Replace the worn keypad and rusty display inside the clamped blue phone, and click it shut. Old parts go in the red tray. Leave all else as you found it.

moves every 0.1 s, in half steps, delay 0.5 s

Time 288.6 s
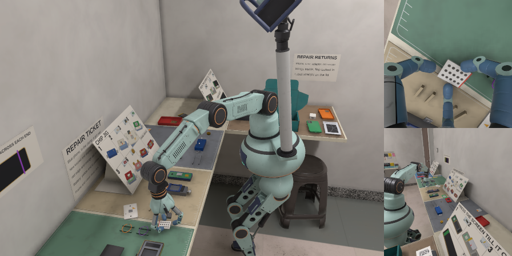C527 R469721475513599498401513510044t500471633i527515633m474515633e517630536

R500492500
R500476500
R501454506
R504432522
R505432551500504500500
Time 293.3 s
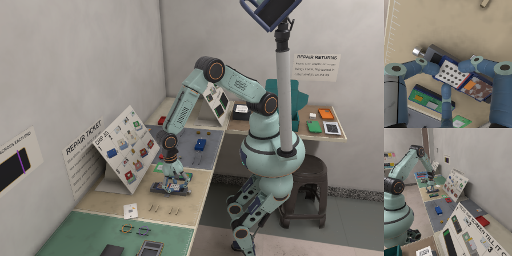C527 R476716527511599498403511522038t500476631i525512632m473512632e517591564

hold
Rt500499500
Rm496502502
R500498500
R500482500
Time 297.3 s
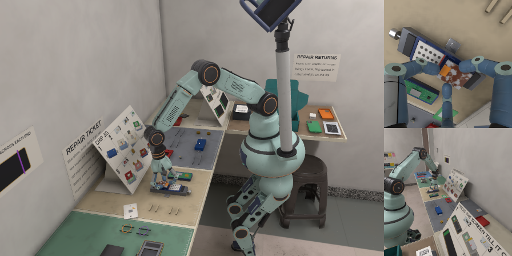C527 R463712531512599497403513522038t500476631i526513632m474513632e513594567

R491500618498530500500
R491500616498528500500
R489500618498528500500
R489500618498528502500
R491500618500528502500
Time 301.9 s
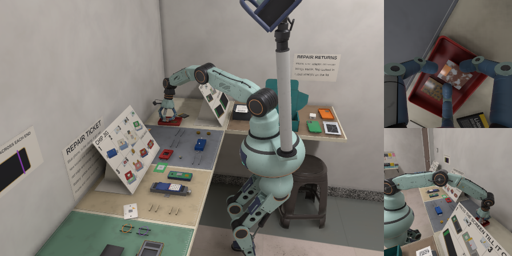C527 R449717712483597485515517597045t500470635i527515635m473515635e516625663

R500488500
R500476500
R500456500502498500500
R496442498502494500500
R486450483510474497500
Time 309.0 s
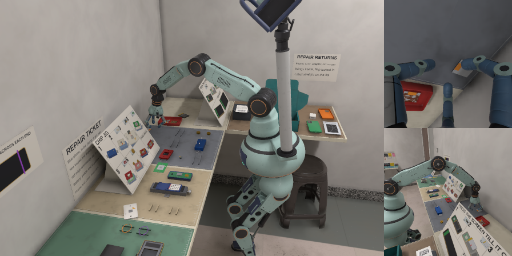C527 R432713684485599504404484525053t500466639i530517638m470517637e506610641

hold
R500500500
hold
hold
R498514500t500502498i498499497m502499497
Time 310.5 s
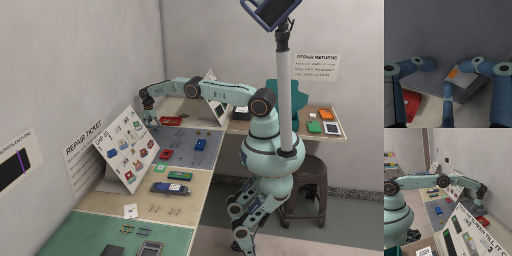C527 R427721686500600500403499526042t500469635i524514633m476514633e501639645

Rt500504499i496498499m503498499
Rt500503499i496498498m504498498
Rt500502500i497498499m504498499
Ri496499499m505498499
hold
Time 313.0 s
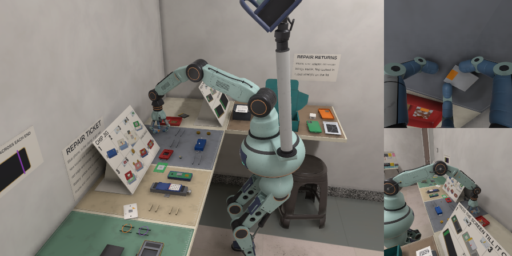C527 R441722681500600500403500526039t500474633i525513634m475513633e505614642

R500496500i496505502m503505502
R500494500i498504503m502505503
Ri499502502m501502502
R500498502i500502501m500502501
Ri501502501m500501501
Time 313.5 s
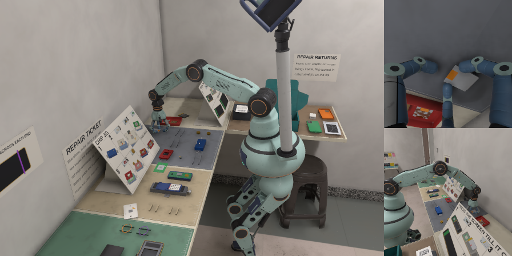C527 R441722681500600500403500526042t500471633i525514633m475514633e505614642

R500500500i502501501m499501501
Ri504500501m497499501
Rt500498502i509501506m491500506
R500498500t500491509i512502509m488502509
R500496500t500492509
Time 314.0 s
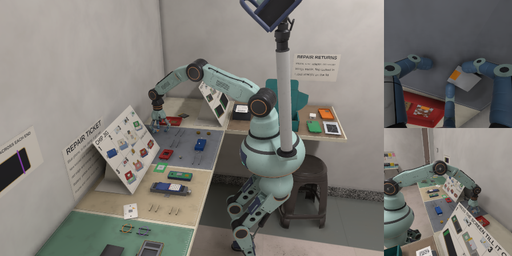C527 R441721681500600500403500526051t500465637i525520637m474520637e505614642

Ri511503507m488504507
R500506500i510504504m489504504
R502506500i510504504m490504504
Rt500484501i506502502m494502502
Rt500488500i498498499m503498499
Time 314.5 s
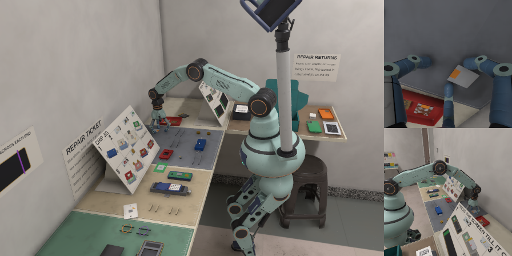C527 R441720681499600500403499526061t500459642i532520643m468520643e505613642

Rt500501500i503501499m497501499
Ri503502499
Ri503502500
R500506498i504502500m497502500
R496496500497500494500i504502500
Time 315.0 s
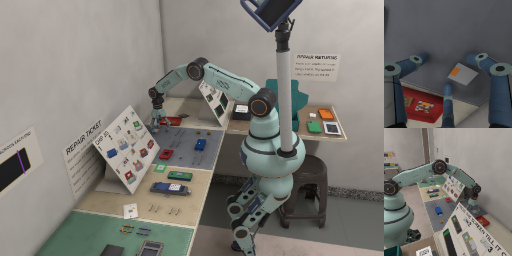C527 R441719682499600500403499526077t500446647i537521648m463522648e506612642

R490488503497500488500i504502500m497502500
R484488505495500484500i500501500m499500500
R484494505494502481500i499499500m501499500
R490498503497502488500i498499500
hold
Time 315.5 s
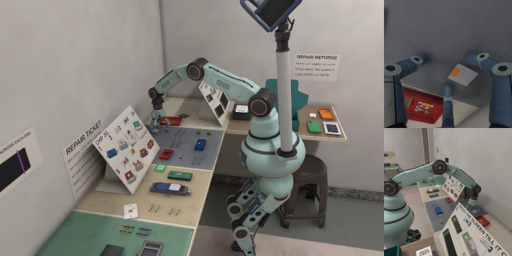C527 R441718681501600500403501526075t500455647i540523646m461523646e505614642

hold
hold
R494512503500498500500t500505495i495497495m505497495
R488520505500496500500t500510491i490494488m510494488
R492524503t500511489i495497494m505497494
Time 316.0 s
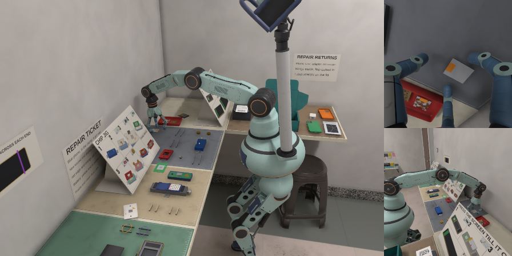C527 R439716682512599497405513527075t500455647i540523646m460523646e502626643

R496520502t500505494i496498494m504498494
Rt500502497i498499497m502499497
R500508500m502500497
Rt500500499
Rt500501500m501500500
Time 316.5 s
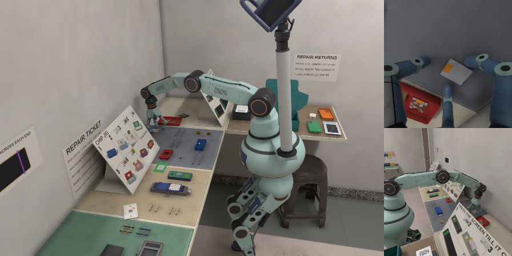C527 R437720683513599497404513525056t500464639i531518638m469518638e501631644

Rt500501502i495498498m505498498
R500502500t500502501i494497496m506497496
Rt500502500i494497496m506497496
R500502500t500503497i495497497m506497497
Rt500503496
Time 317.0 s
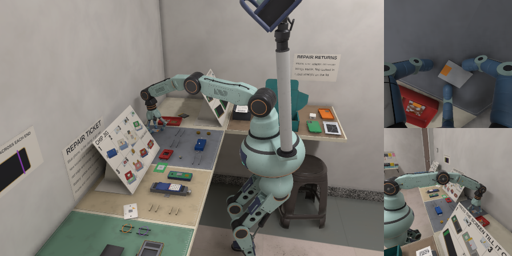C527 R437721683512599497404513525052t500466636i529516635m471517635e501632644

R500500500
Rt500501499m505498498
hold
R500496500
R500484500
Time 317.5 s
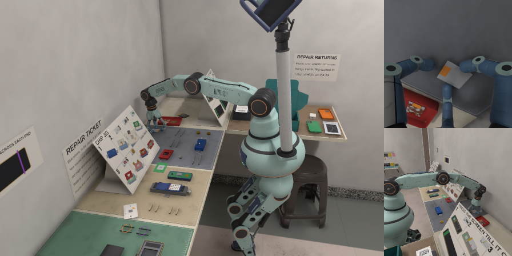C527 R437722683512599497404513525044t500469634i526513632m474513632e501633644

R500466500
R500438500
R506416499
R535418493
R568430484
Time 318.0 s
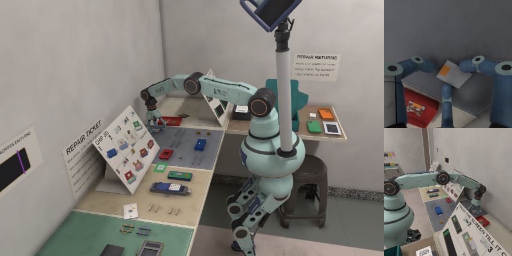C527 R437720683512599497404513525043t500470633i526513632m474512632e501632644

R591458466
R595486448
R576496421
R548498398498498498500
R525500386
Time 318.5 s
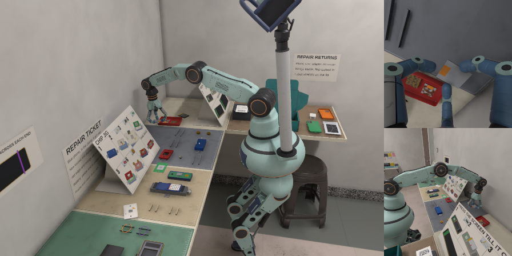C527 R444701681512599497404512525043t500470633i526513632m474512632e507609641

R511500382
R503500382
R501500380
R503500380
R503498382498498500500
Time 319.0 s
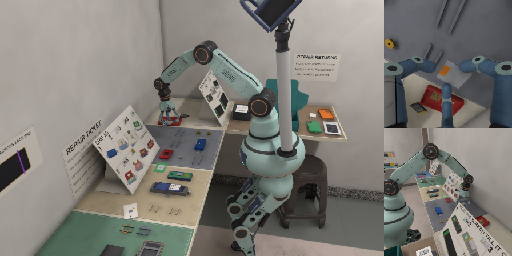C527 R461699662512599497404512524043t500470633i526513632m474512632e515588631

R503500384
R501500384
R500500386
R500500386
R503500384500498500500
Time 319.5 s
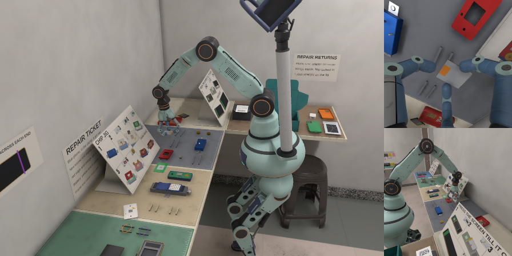C527 R462699625512599497404513524043t500470633i526513632m474512632e517579612

R503500384
R501500384
R501500382
R501500384
R503500384
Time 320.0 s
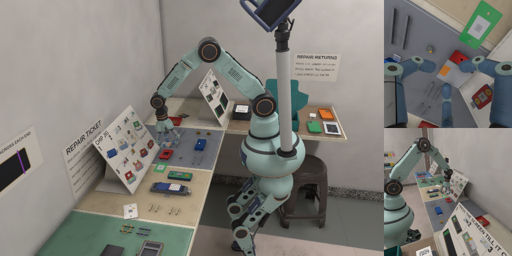C527 R462700596512599497404513523043t500470633i526513632m474512632e518578601

R501500382498498500500
R501502384
R502508388
R503520398
R502544434
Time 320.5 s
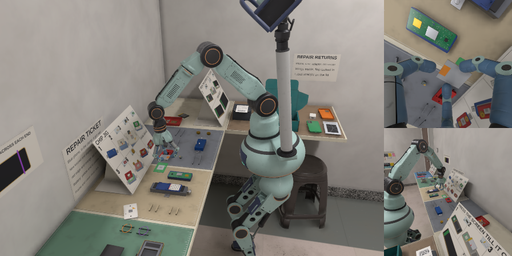C527 R463699559512599498403513523043t500470633i526513632m474512632e517581583

R499562472
R499554494
R500536498
R500514500
hold
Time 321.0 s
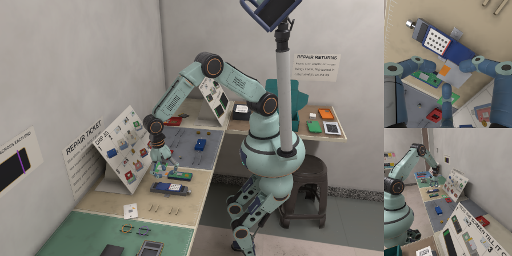C527 R463703533513599498403513522043t500470633i526513632m474512632e516588571

R500500502
hold
hold
hold
hold
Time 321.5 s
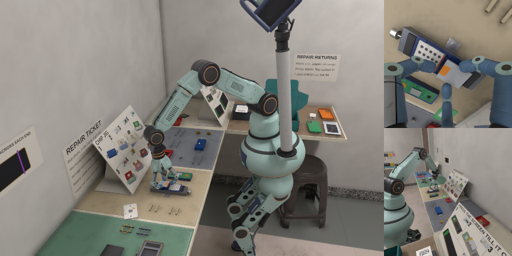C527 R463713531513599497403513522043t500470633i526513632m474512632e512595567

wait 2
R500502500502498496500
R500502500507498493500
R498504500509498491500
R498504500507498491500
R500504500505498494500
R500504500
R500506500
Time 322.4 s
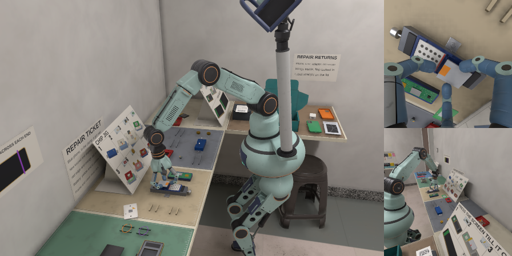C527 R463713531514599497403514521043t500470633i526513632m474512632e512595567

hold
R500502500
hold
hold
R498500498
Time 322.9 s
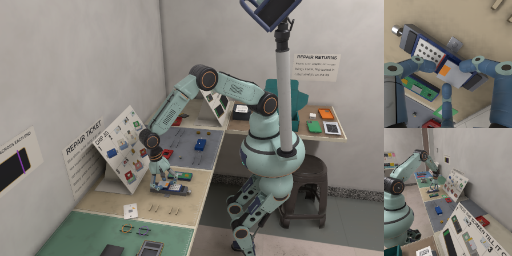C527 R463714531520598503404519520043t500470633i526513632m474512632e510600565

R496500498
R496502498
R498504500496500504500
R500504500493500509500
R502504502493500513500
R502506502493500513500
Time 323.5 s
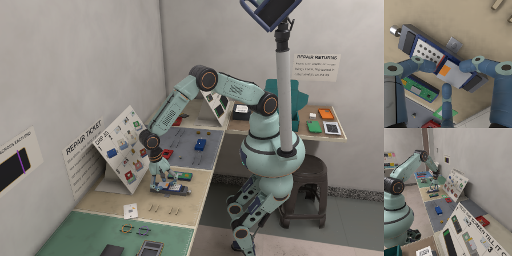C527 R463715531520598503404519521043t500470633i526513632m474512632e510600564

hold
hold
hold
hold
hold
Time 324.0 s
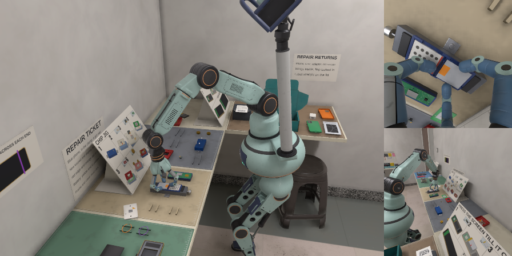C527 R463716531511599498403511520042t500470633i526513632m474512632e511596566

R500500500i495500499m505500499
R500498500t500498502i499502502m501502502
R500496500t500495503i503504504m497505504
R500494500i505505505m495506505
Ri505504504
Ri504503503m495503503
Rt500499500i504503502m496503502
hold
R500500500m496502502
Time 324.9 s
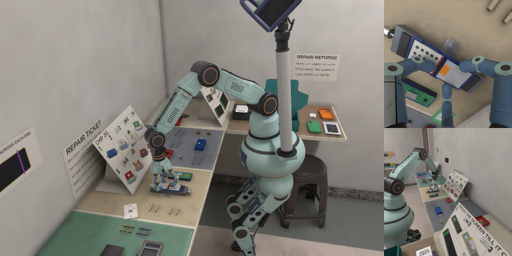C527 R463716531511599497403511520045t500468635i526514634m474514634e512596566

R500484500i500500499m499500500
R502468502500496500500i499499499m501499499
R507464513500480502500t500499501
R514466523500460502500
R519480534500444504500
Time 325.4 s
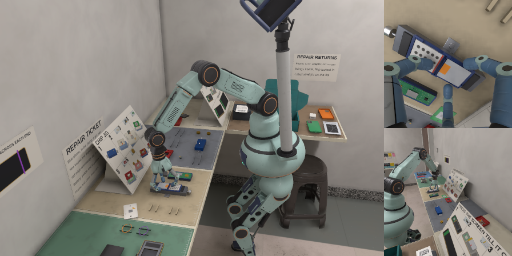C527 R463715531511599497403511520057t500465636i532519638m468519638e512595566

R520494540500434504500
R522500542500430504500
R524500542500430504500
R524498542498428504500
R522498542498430504500
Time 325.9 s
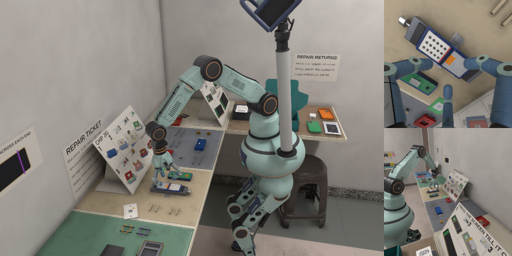C527 R465707535509600499400509498057t500464637i532518637m468518637e516588570

R524500542498430504500
R524500542498430502500
R522500540496434502500
R519504536496440502500
R516512528498454500500
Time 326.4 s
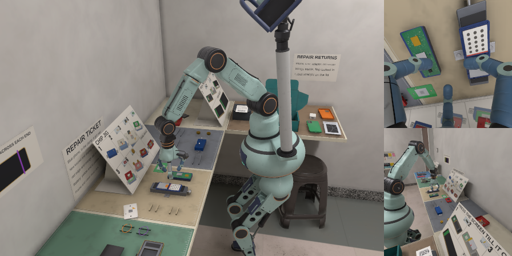C527 R471707546504600502423504436057t500464637i532518637m468518637e521580575

R510518519500470500500
R505514509500486500500
hold
R500500500
R500500500500500500500
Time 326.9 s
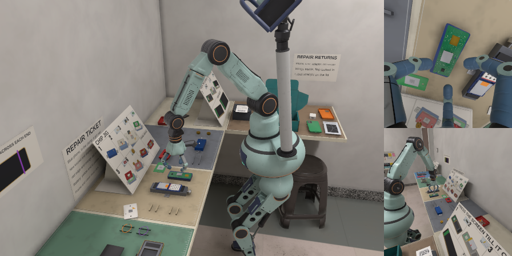C527 R477708557500600500474500403057t500464637i532518637m468518637e524576580

hold
R500504500t500502498i495497495m505497495
R498520498500504500500t500505495
R498536496500506500500m505497496
R498538496i496498499m504498499
R500530498i496498500m504498500
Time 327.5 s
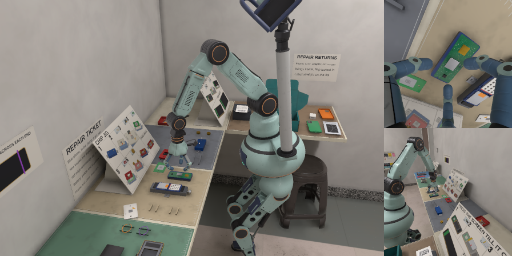C527 R478710559500600500484500401057t500464637i532518637m468518637e523576581

R502518500t500501500
Rt500502500
Rt500503500
Rt500503500
Rt500508500i496498500m504497500
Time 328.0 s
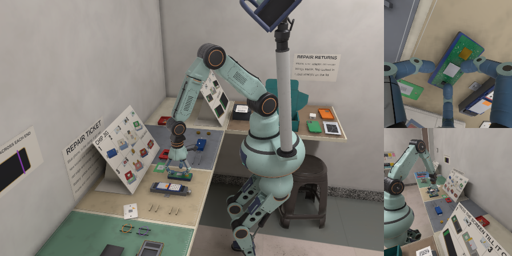C527 R477717558500600500481500402045t500469632i526515633m474515633e519580579

Rt500511500
R500502500i496497500m504497500
Rt500502500i496497500m505498500
Rt500501500i496497500m505498500
Rt500497500i498500499m502500499
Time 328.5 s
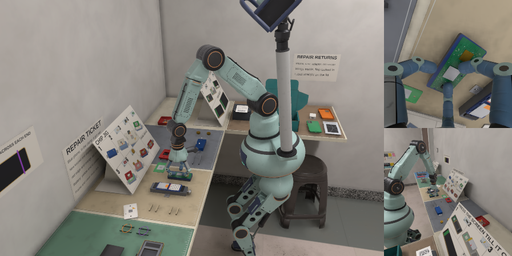C527 R478718558500600500481500402037t500473632i523513633m477513633e518582578

Rt500500499i495498497m504498497
Rm505498496
R500498500t500501499i495498497
R500482500t500501499
R498464496
R488448477500502500500
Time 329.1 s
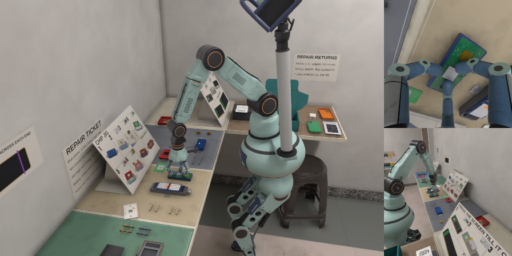C527 R478719558500600500481500402026t500481632i520510634m481510634e518582578

R476442452
R465462420500502500500
R455490399
R458510406498502500500
R469522427
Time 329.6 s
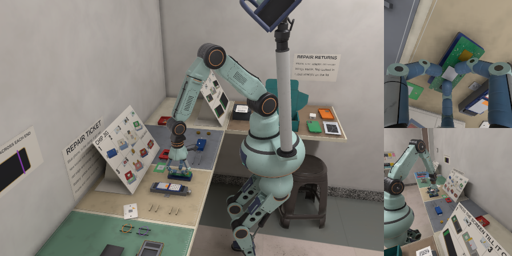C527 R478715558500600500481500402025t500481631i520509633m481509632e520579579

R482528458
R493530487
R500520500
hold
hold
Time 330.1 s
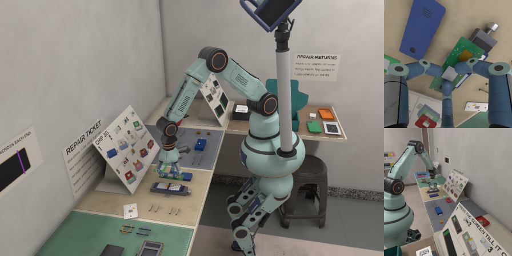C527 R468707537500600500479500402025t500481631i520509633m481509632e520583570

hold
R500500500500502500500
hold
hold
hold
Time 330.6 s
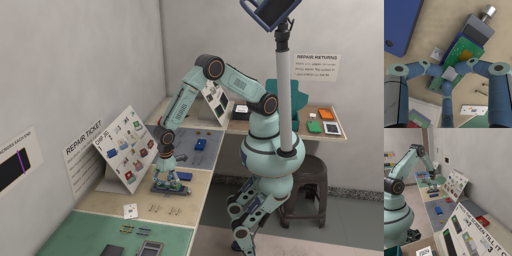C527 R466713532500600499479499402025t500481631i520509633m481509632e517589567

hold
R498502500500498498500
R498504500498498496500
R498506500
R500506500
R502504500
R502504500
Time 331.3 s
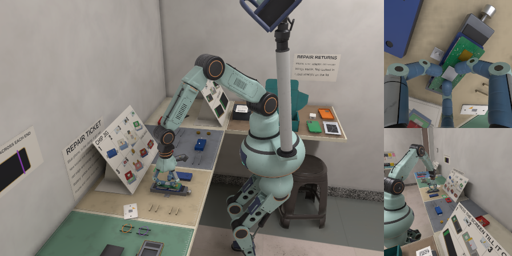C527 R466713532500600499478499402025t500481631i520509633m481509632e517589567

R500504500
R500504500
R500504500
R500504500
hold
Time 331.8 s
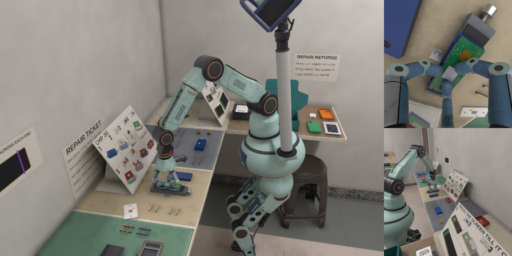C527 R466714532502600498479499402025t500481631i520509633m481509632e516590566

hold
hold
hold
hold
hold
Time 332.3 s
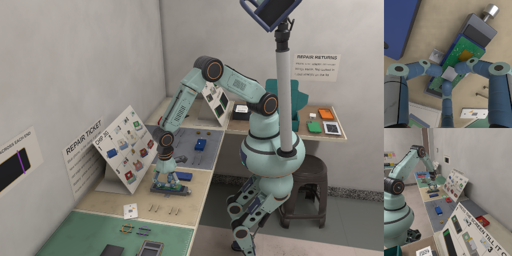C527 R466715532502600498479499402025t500481631i520509632m481509632e515591566

Rt500498502i497501499m503501500
R500498500t500489510i506506507m493506508
Rt500477514i518513513m484511511
R500496500t500473513i523515513m479513512
R500488500i524515511m477514510
R504476504i524515507m475515508
R516460526t500496500i519511502m479513504
R529450553502502500500i503502500m493505502
R545468578502506502500t500499499i496497499m504498499
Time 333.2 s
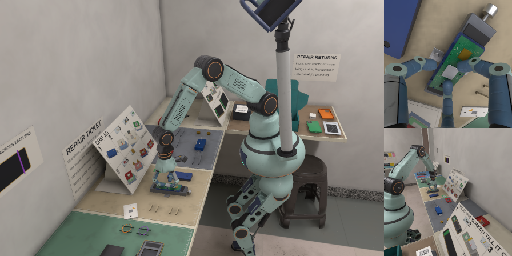C527 R466714532501600498479498402043t500466642i524513639m477513638e516590566

R550498587502506502500i493495499m508495499
R538520568502504500500i495497499
R521530538
R508522517
R502508504502500500500
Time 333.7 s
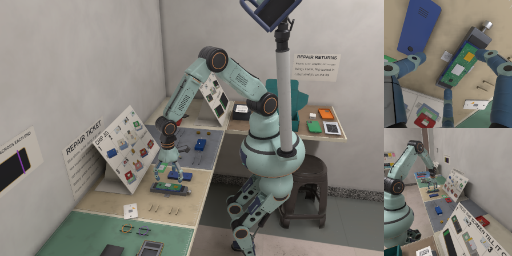C527 R470705540501600499478499403094t500451646i549529647m449529648e521582572

hold
hold
R500522502500498500500
R500542504500496500500
R500542504500496500500
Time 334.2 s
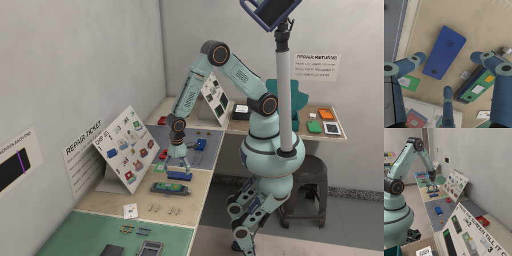C527 R478709553500600500475500403084t500451646i543525646m457525647e523577578

R500532502
R500516500
hold
R500500500
hold
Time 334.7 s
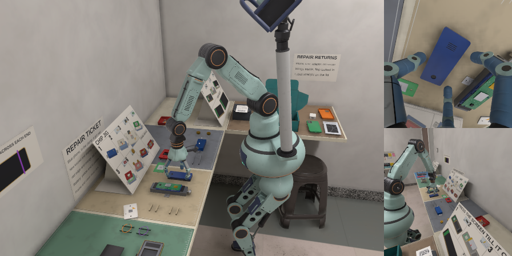C527 R478715553500600500477500403084t500451646i543525646m457525647e521580577

Rt500507500i495497500m506497500
Rm505497500
Rt500507500m505497500
Rt500506500i496498500m505497500
Rt500506500i496498500
Rt500506500m505497500
Rt500507500i497497501m505497500
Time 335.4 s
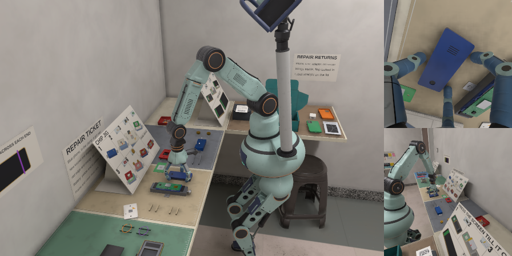C527 R477718553500600500477500403082t500452646i543525646m457524647e518582576

Rt500508500
Rt500509499m503497500
Rt500510498
Rt500509498
hold
hold
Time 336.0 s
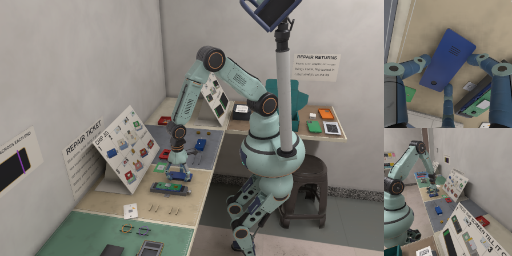C527 R477718553500600500477500403069t500460647i537522647m463522647e519582576

hold
R500498500
R500484500
R498466496
R492446483
R483438462
R470458429
R458484406500498498500
